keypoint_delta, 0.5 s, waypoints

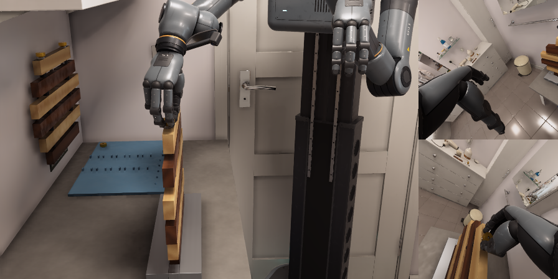R -86 272 914, 0 100 0, -31 0 -95, 18, tips 17 29 123, 25 61 124, 6 64 125, -13 40 64. L 263 163 918, 0 100 0, 23 0 97, 96, tips 17 13 122, 29 -106 123, 6 -107 125, -18 -107 121. Camera 627, -1 33 94, 100 2 0

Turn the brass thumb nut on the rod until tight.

R501500500510500468489500531t501512497i499495499m500492497r500500495 L500500500500500501500500501
